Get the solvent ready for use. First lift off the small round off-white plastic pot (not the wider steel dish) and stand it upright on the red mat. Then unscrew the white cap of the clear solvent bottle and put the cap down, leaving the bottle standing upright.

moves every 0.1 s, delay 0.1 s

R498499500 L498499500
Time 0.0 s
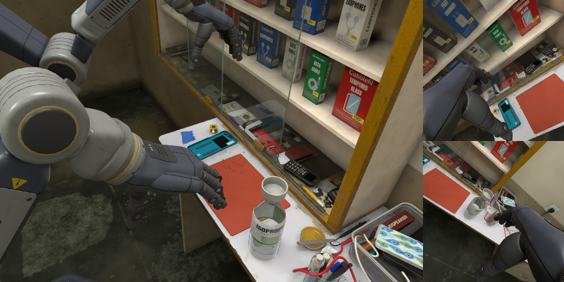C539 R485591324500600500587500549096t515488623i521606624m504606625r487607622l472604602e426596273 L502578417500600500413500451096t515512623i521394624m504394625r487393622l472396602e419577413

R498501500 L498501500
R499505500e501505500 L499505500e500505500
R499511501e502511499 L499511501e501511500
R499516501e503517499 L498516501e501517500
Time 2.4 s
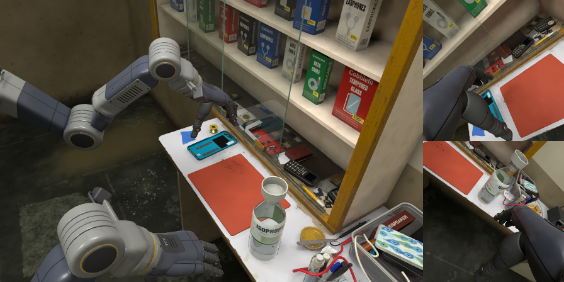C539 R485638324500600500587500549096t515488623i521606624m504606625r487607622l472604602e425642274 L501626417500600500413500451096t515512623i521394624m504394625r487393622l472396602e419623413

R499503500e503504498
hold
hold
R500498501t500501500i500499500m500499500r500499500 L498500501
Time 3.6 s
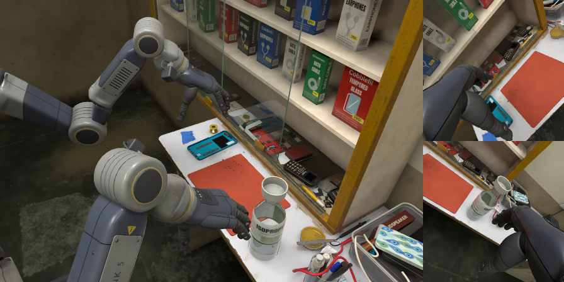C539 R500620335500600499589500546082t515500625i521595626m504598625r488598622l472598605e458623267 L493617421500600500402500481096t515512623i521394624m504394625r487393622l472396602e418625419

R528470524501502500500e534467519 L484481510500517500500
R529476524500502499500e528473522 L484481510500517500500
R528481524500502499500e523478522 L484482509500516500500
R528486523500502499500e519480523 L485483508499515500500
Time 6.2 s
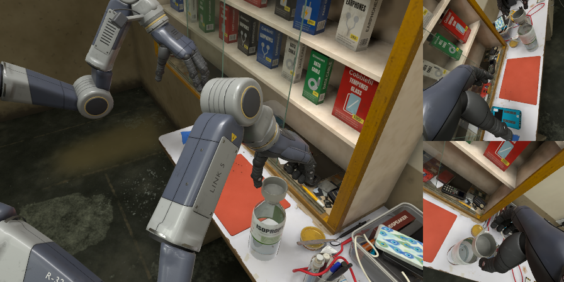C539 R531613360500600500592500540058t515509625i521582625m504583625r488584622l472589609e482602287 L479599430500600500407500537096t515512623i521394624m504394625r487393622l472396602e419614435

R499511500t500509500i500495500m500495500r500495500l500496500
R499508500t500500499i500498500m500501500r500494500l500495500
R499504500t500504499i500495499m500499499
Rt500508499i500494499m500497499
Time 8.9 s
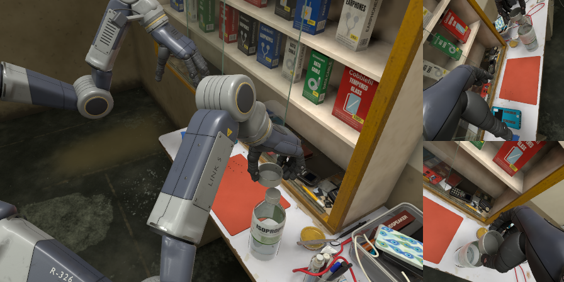C539 R528613366500600500589500545044t514515624i521573625m504575625r488568622l472570609e482601289 L479599430500600500407500537096t515512623i521394624m504394625r487393622l472396602e419614435

R481508534500490500500t501512499e503501518
R482515532500491500500e501505516
R485524526501493500500e498512512
R488533520501495500500
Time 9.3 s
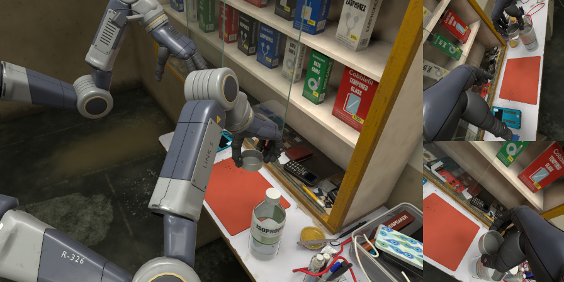C539 R520618381500600500582500558044t514515624i521573625m504575625r488568622l472570609e484602297 L479599430500600500407500537096t515512623i521394624m504394625r487393622l472396602e419614435

R492541514500497500500
R494547509
R495549506e487526497
R496548504t502512499e487523497
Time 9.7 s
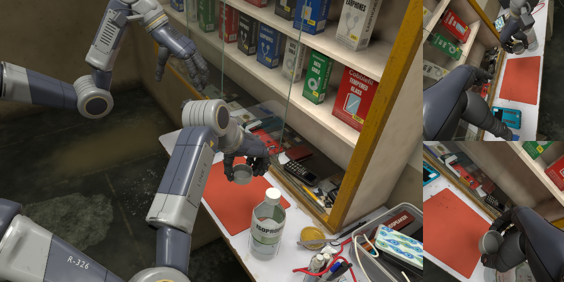C539 R517637387500600500580500561044t514515624i521573625m504575625r488568622l472570609e480612299 L479599430500600500407500537096t515512623i521394624m504394625r487393622l472396602e419614435

R497544503e488520498
R497540503e489518499
R498534502e490515500
R499529501e491512500
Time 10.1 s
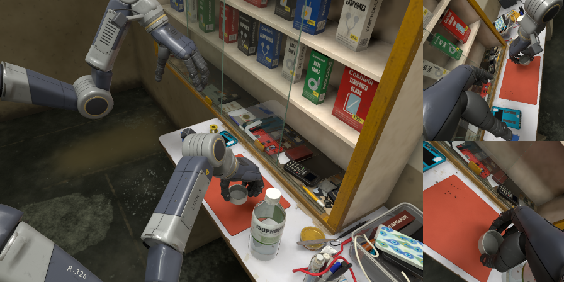C539 R516654388500600500580500560044t515515625i521573625m504575625r488568622l472570609e475621298 L479599430500600500407500537096t515512623i521394624m504394625r487393622l472396602e419614435

R499524500
R499519500
R499514500
R499509500
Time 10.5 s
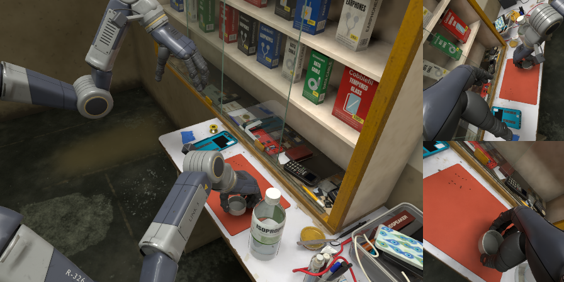C539 R516667389500600500580500560044t515515625i521573625m504575625r488568622l472570609e471626298 L479599430500600500407500537096t515512623i521394624m504394625r487393622l472396602e419614435

R499504500
hold
hold
hold
Re497504502
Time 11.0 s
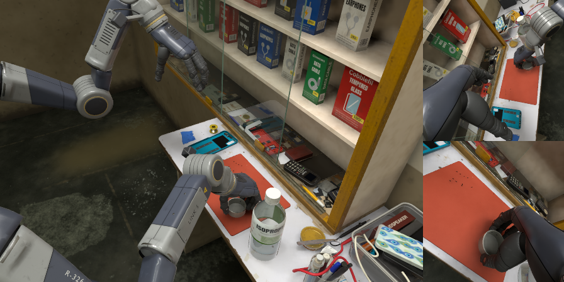C539 R516668389500600500580500560044t515515625i521573625m504575625r488568622l472570609e470627298 L479599430500600500407500537096t515512623i521394624m504394625r487393622l472396602e419614435

Re490513506
Re484519510
Re482520513
Re483518513
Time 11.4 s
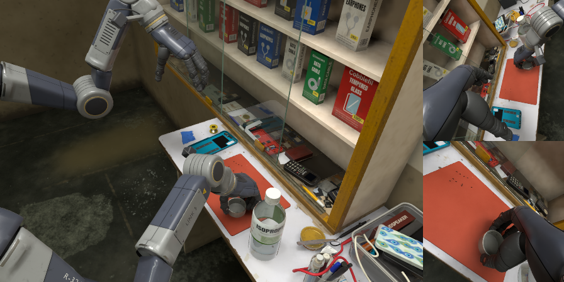C539 R516668389500600500580500561044t515515625i521573625m504575625r488568622l472570609e467632301 L479599430500600500407500537096t515512623i521394624m504394625r487393622l472396602e419614435

Re483516514
Re483515515
Re484513515
R499500499t500506499i500496499m500498499e488509511
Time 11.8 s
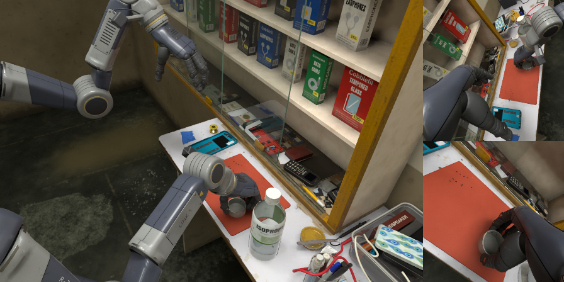C539 R516668389500600500580500560044t516515625i521573625m504575625r488568622l472570609e459639306 L479599430500600500407500537096t515512623i521394624m504394625r487393622l472396602e419614435

Rt499500500i500499500m500499500e494504506
R499499499t500498500i500502500m500501500r500502500l500502500
Rt500497500i500503500m500503500r500503500l500503500
R498494499t500497500i500504500m500504500r500505500l500505500
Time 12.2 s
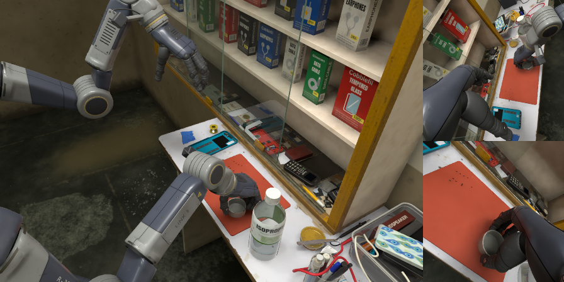C539 R516668389500600500580500560046t515513625i521574626m504575625r488568622l472570609e456641309 L479599430500600500407500537096t515512623i521394624m504394625r487393622l472396602e419614435

R497485499t500494500i500509500m500508500r500512500l500512500
R495477497502500500500t500487500i500516500m500515500r500520500l500519499
R491473493503501500500t500481500i500522500m500521500r500528500l500522496
R487475488506504500500t500481498i500519499m500522500r500525500l501518494
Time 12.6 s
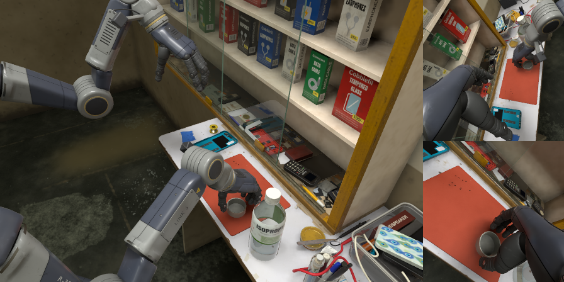C539 R515662388500600501580499560063t515507625i521584626m504585626r488581622l472584610e457641309 L479599430500600500407500537096t515512623i521394624m504394625r487393622l472396602e419614435

R482481483511507501500r500516499l500512494
R478487479515508501500i500506499r500507499l500508496
R477490477516509501500i500504499
R476491478516509501500
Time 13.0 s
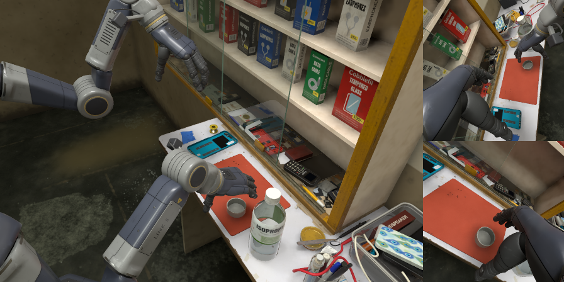C539 R508654382500599517585491552096t515488623i521604625m504606626r487606622l472603603e446647305 L479599430500600500407500537096t515512623i521394624m504394625r487393622l472396602e419614435

R476491478516509501500
R476492478516509501500
R477492478516509501500
R479493477516510501500
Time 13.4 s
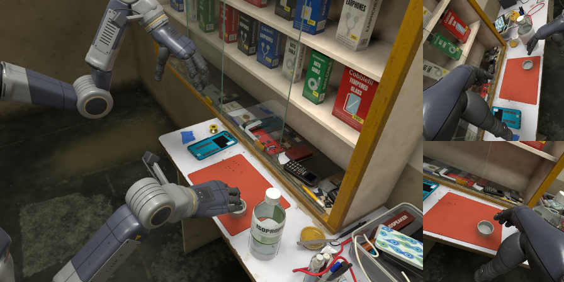C539 R499650374503593538591482538096t515488623i521606624m504606626r487607621l472605602e421654304 L479599430500600500407500537096t515512623i521394624m504394625r487393622l472396602e419614435

R482494476516510501500
R486496476517509501500
R490498477517509501500
R494499476516509501500e465486523
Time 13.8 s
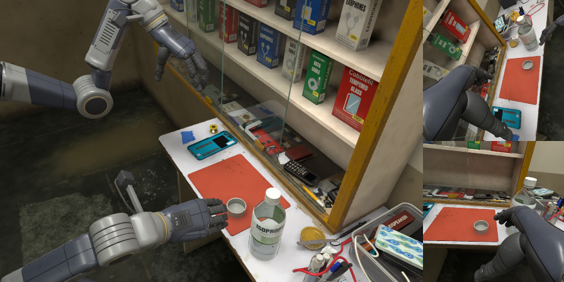C539 R490646363510578562595475516096t515488623i521606624m504606626r487607621l472605602e394652312 L479599430500600500407500537096t515512623i521394624m504394625r487393622l472396602e419614435

R499500475516509501500e475487522
R503502476517509501500
R507504475517509501500
R510504474516509501500
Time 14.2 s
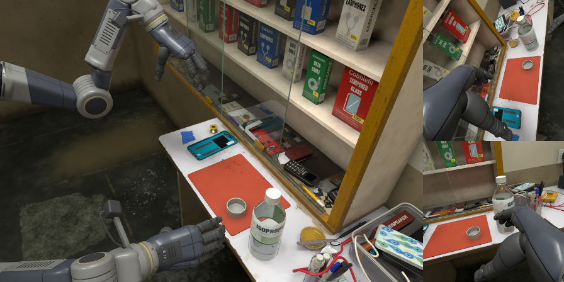C539 R489646355518563576597474498096t515488623i521606624m504606626r487607621l472605602e381646321 L479599430500600500407500537096t515512623i521394624m504394625r487393622l472396602e419614435

R511504475516509501500
R512505475517510501500
R512505475517510501500
R513504477516509501500
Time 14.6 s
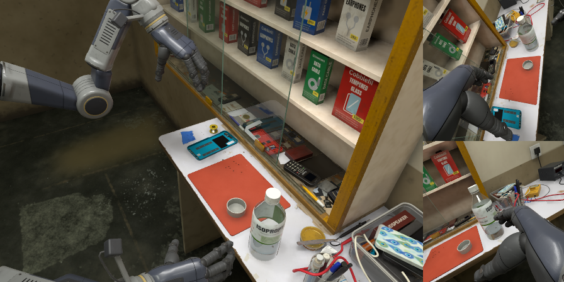C539 R495647342530540587595480476096t515488623i521606624m504606626r487607621l472605602e381646325 L479599430500600500407500537096t515512623i521394624m504394625r487393622l472396602e419614435

R514504481516509501500
R517504488515508501500
R522503498514508501500
R525502507512507500500
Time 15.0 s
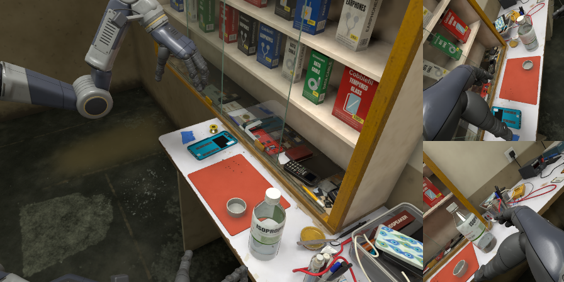C539 R502649334542519589591489460096t515488623i521606624m504606626r487607621l472605602e384647326 L479599430500600500407500537096t515512623i521394624m504394625r487393622l472396602e419614435

R525502514509506500500
R524501518507505501500
R522500519506504501500
R519500516505503500500
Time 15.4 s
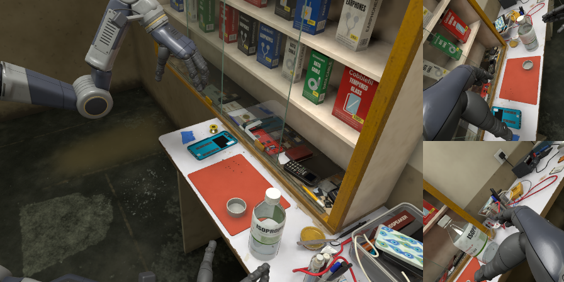C539 R514649339550506587587496450096t515488623i521606624m504606626r487607621l472605602e389650321 L479599430500600500407500537096t515512623i521394624m504394625r487393622l472396602e419614435

R515500513504502500500
R510500509
R504500504501501500500
hold
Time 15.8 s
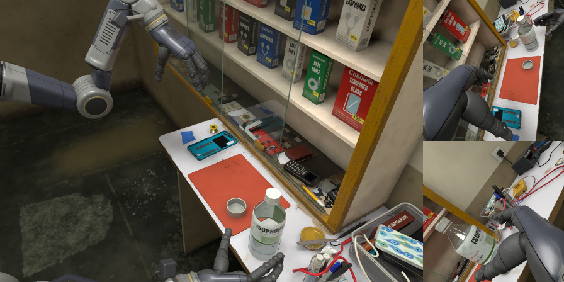C539 R522649345552501585585500448096t515488623i521606624m504606626r487607621l472605602e395652317 L479599430500600500407500537096t515512623i521394624m504394625r487393622l472396602e419614435

R498499499
hold
hold
hold
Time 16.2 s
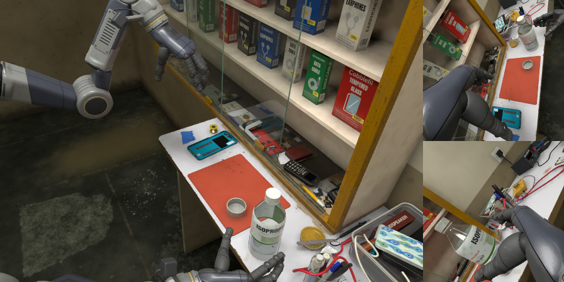C539 R522649346553500585585500447096t515488623i521606624m504606626r487607621l472605602e395652317 L479599430500600500407500537096t515512623i521394624m504394625r487393622l472396602e419614435

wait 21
R505499509t500507502i500493502m500495500r500495500l500496502
R511499518
R515499524i500495501r500495500
R516499525t500503501m500501500r500497500l500498501
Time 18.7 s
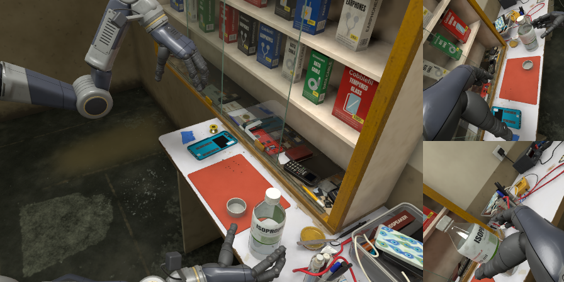C539 R524649349553500585585500447094t515492624i521601626m504603626r488603622l472601604e398653314 L479599430500600500407500537096t515512623i521394624m504394625r487393622l472396602e419614435

R512499519t500506501i500498500m499500500
R506499511t500501500i500501500
R503499508t500504501i500498501m500498500
R504499507500500499500t500507501i500496501m500497500
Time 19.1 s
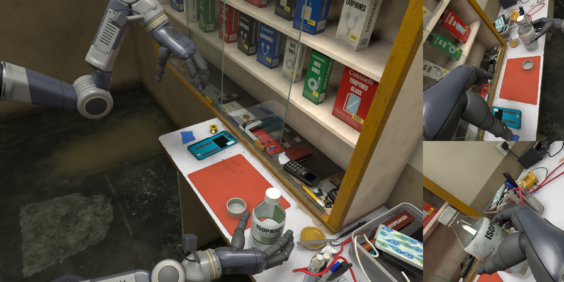C539 R530649358553500585585500447088t515498625i521599626m504602626r488600621l472600605e406654309 L479600430500600500407500537096t515512623i521394624m504394625r487393622l472396602e419614435

R505500507t500510501i499494501m501497500
R504500507e509501496 Le500500500
R503500506500500500500t499491498i500504499l500498501e506495500
R502501504e505495503
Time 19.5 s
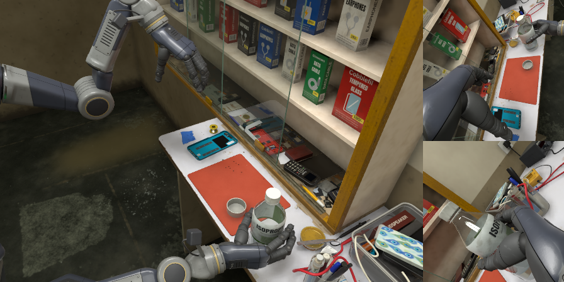C539 R532649361553500585585500447077t516505626i521594627m504599625r488600621l472599605e410656306 L479600430500600500407500537096t515512623i521394624m504394625r487393622l472396602e419614435

R502503505e505501504
R503499505e505500505
R503500504e504500505
R503499505e504500506
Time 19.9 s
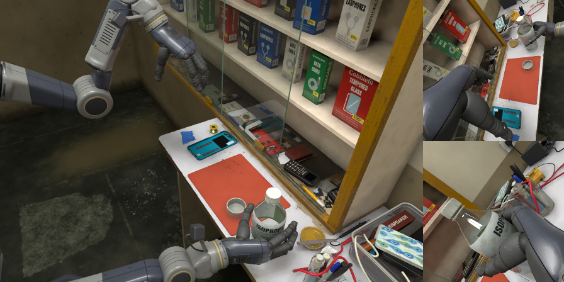C539 R534649364553500585585500447089t514495624i521599626m504599626r488600621l472598606e411655308 L479599430500600500407500537096t515512623i521394624m504394625r487393622l472396602e419614435

R503498506e505500508
R502499505
Rl500501500
hold
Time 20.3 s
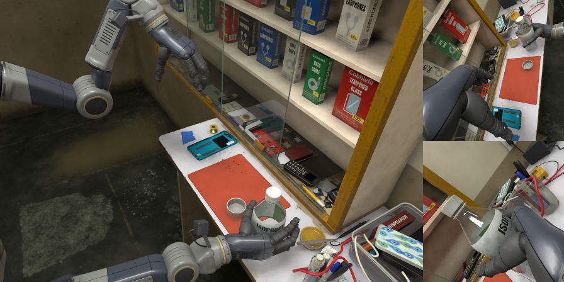C539 R535649366552500585585500448089t514495624i521599626m504599626r488600621l472598606e413655310 L479599430500600500407500537096t515512623i521394624m504394625r487393622l472396602e419614435

Rl500501500
Rl500501500
Rt501504500i500497500m500496500r500496500l500497501
Rt501512500i500489500m500488500r500488500l501490504
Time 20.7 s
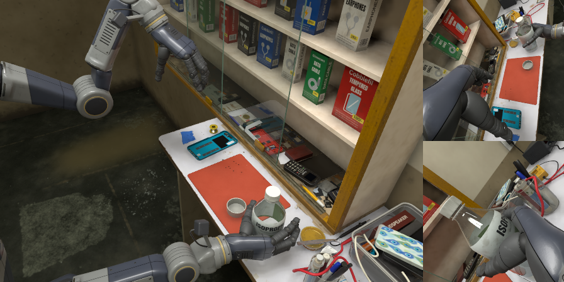C539 R535649366553500585585500447089t514495624i521599626m504599626r488600621l472599605e413655310 L479599430500600500407500537096t515512623i521394624m504394625r487393622l472396602e419614435

Rt500512500r500488500l500493503
Rt500510500i500491500m500490500r500490500l500492502
Rt500497500i500497500l500497501
Ri500497500
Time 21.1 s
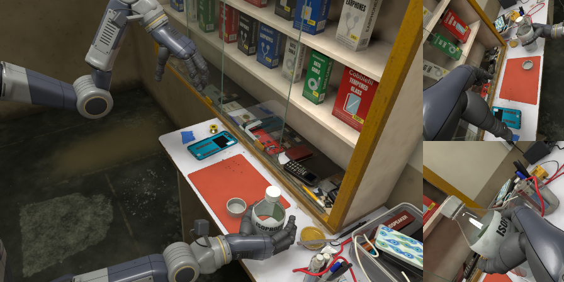C539 R535649366553500585585500447069t516505624i521589626m505588626r488588621l472592608e413655310 L479599430500600500407500537096t515512623i521394624m504394625r487393622l472396602e419614435

Rt500510500m500498500r500496500l500498501
Rt501533496i500488499m500493498r500497500
Rt503550488i499478497m500488497
Rt502544487i499480497l501496501
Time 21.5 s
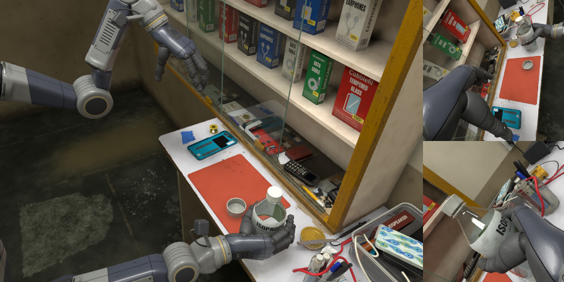C539 R535649366553500585585500447056t517512624i521583626m505582625r488583622l472590609e413655310 L479599430500600500407500537096t515512623i521394624m504394625r487393622l472396602e419614435

Rt499527494i500487499m500497500l502496501
Rt497514498i500493500m500502501
Rt496504501i501498501m500504501
Rt496496501i500502501m500506501l501498500
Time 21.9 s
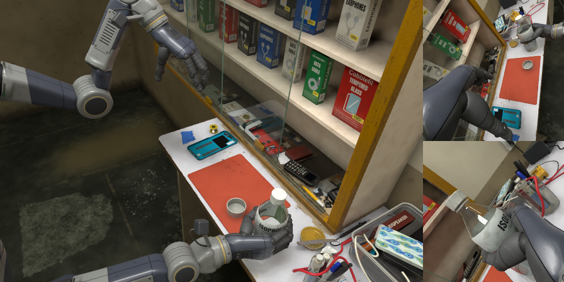C539 R535649366553500585585500447039t519523623i520579625m505575624r488583622l472590609e413655310 L479599430500600500407500537096t515512623i521394624m504394625r487393622l472396602e419614435

Rt496494501i500504501m500506501
Rt497494500i500504500m500505500
Rt498495500i500504500m500503500
Rt500510499i500497500m500499500l500498501
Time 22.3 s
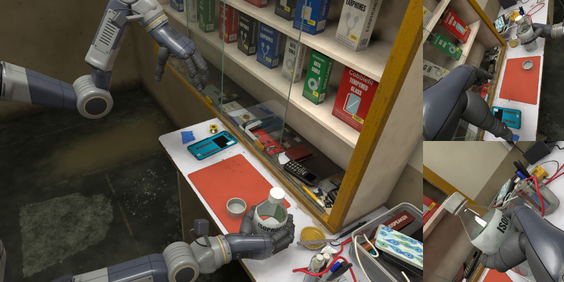C539 R535649366553500585585500447054t516513624i521584626m504582625r488583622l472588609e413655310 L479599430500600500407500537096t515512623i521394624m504394625r487393622l472396602e419614435

Rt501529495i500486499m500493499l500497501
Rt503545486i500476497m500488498l500496501
Rl501494501
R499498500t502542484i500472494m500486498r500495500l501493501
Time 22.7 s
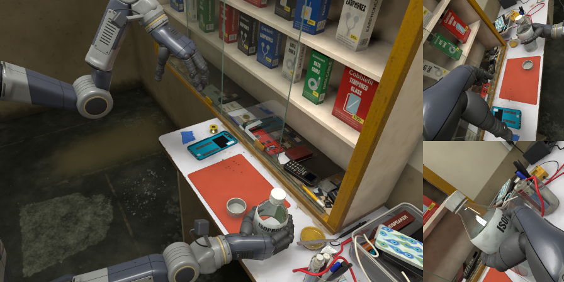C539 R535649366553500585585500447043t517521623i521580625m504577624r488583622l472589609e413655310 L479599430500600500407500537096t515512623i521394624m504394625r487393622l472396602e419614435

R499495500t502538485m500488498r500491500l501493501
R498490499l500494501
R497487497l500494501
R497488497
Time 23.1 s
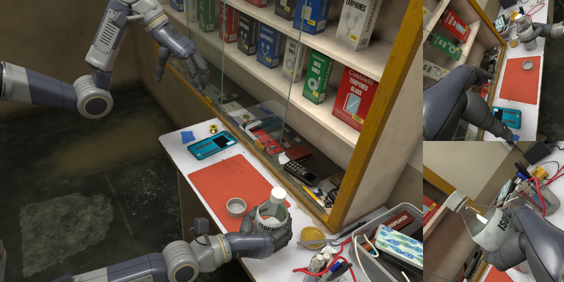C539 R535647366553500585585500447033t517526622i521576624m504571624r488575622l473585609e413655310 L479600430500600500407500537096t515512623i521394624m504394625r487393622l472396602e419614435

Rr500493499
hold
hold
Rt501537485r500496499
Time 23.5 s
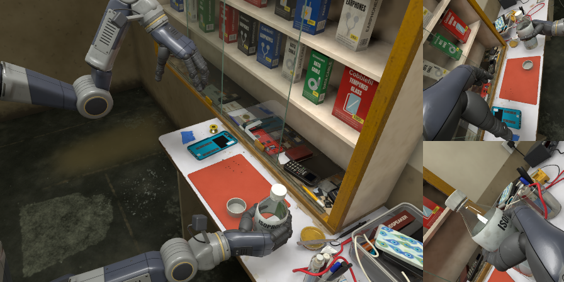C539 R535645365553500585585500447033t517525622i521576624m504571624r487573622l473584609e413655309 L479599430500600500407500537096t515512623i521394624m504394625r487393622l472396602e419614435

hold
hold
R500498499
hold
